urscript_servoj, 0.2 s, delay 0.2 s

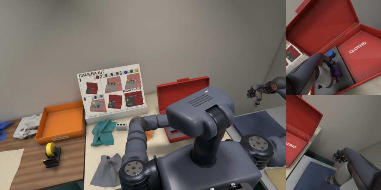R joints 88 102 -75 113 -98 67 -158, 425 -517 224, 0 0 -100, 99 -16 0, 60, tips 15 10 124, 21 84 125, 4 84 125, -13 85 122, -27 86 109. L joints 74 -7 -91 91 37 -97 98, 464 -154 60, 0 0 -100, -100 -5 0, 24, tips 15 -26 124, 25 -65 126, 6 -66 125, -10 -43 56, -22 -42 51. Torso joints 645. Base. Camera -235 217 977, 76 -11 -64, -20 -98 -7
servoj([1.5369, 1.7859, -1.3044, 1.9649, -1.7051, 1.1778, -2.7647]) # right
rq_move(97) # right
set_thumb([0.015, 0.010, 0.124]) # right
set_index([0.021, 0.084, 0.125]) # right
set_middle([0.004, 0.084, 0.125]) # right
set_ring([-0.013, 0.085, 0.122]) # right
set_little([-0.027, 0.086, 0.109]) # right
servoj([1.2906, -0.1162, -1.5907, 1.5920, 0.6545, -1.6943, 1.7095]) # left
rq_move(191) # left
set_thumb([0.015, -0.026, 0.124]) # left
set_index([0.025, -0.065, 0.126]) # left
set_middle([0.006, -0.066, 0.125]) # left
set_ring([-0.010, -0.043, 0.056]) # left
set_little([-0.022, -0.042, 0.051]) # left
set_torso([0.645])
set_base([0.000, 0.000, 0.0000])

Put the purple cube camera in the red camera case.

rq_move(96) # right
servoj([1.2758, -0.1168, -1.6027, 1.5808, 0.6395, -1.6800, 1.7120]) # left
rq_move(230) # left
set_thumb([0.018, -0.041, 0.120]) # left
set_index([0.023, -0.056, 0.123]) # left
set_middle([0.006, -0.060, 0.122]) # left
set_ring([-0.010, -0.043, 0.055]) # left
set_little([-0.021, -0.042, 0.051]) # left
set_base([0.000, 0.000, -0.0001])
